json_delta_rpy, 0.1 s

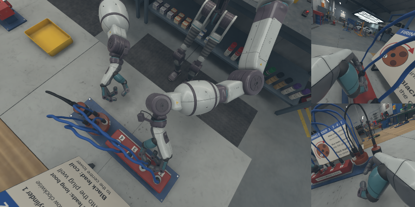R 877 -28 62, 24 77 -59, 95 -30 -1, 13, tips 24 34 133, 26 82 135, 9 54 93. L 1020 272 111, 79 0 -62, -4 -100 -5, 4, tips 24 -39 133, 27 -74 135, 8 -53 86. Base. Camera 994 231 719, -31 -16 -94, -64 77 8

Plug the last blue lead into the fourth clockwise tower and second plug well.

{"left": {"grip": 0.00}}
